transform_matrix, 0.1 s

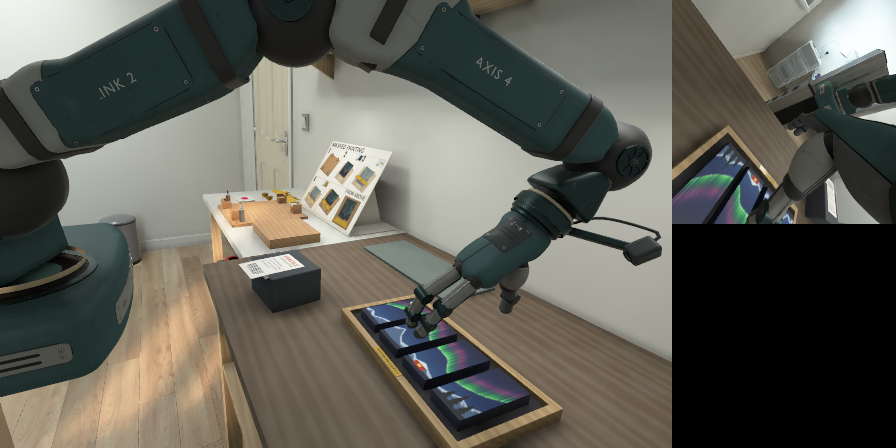R 523 -204 143, 0 29 -96, -100 6 2, 96, tips 15 -22 118, 21 116 118, 4 117 119. Base. Camera 206 -468 381, 44 85 -30, 89 -45 3
matrix: -0.059 -0.998 0.000 0.523 -0.955 0.056 0.291 -0.204 -0.290 0.017 -0.957 0.143; gripper: 0.096; thumb: 0.015 -0.022 0.118; index: 0.021 0.116 0.118; middle: 0.004 0.117 0.119
base: 0.000 0.000 0.000

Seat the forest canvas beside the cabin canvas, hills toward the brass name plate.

done
